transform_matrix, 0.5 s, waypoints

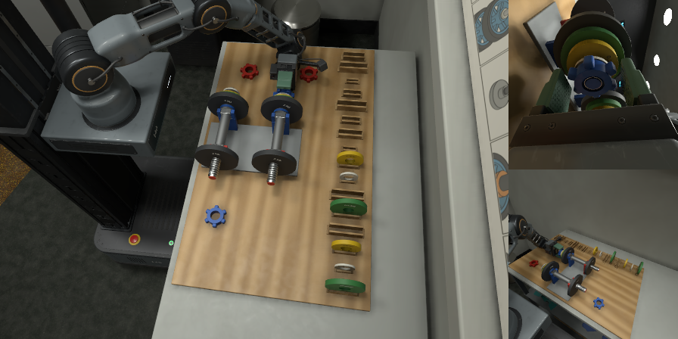R 509 118 95, -3 -100 0, 0 0 100, 67. Base. Camera 575 -585 1006, -12 45 -89, 99 12 -7
matrix: 1.000 0.005 -0.028 0.509 -0.028 0.004 -1.000 0.118 -0.005 1.000 0.004 0.095; gripper: 0.067
base: 0.000 0.000 0.000

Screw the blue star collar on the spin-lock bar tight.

matrix: 1.000 0.001 -0.028 0.509 -0.028 -0.002 -1.000 0.118 -0.001 1.000 -0.002 0.095; gripper: 0.029
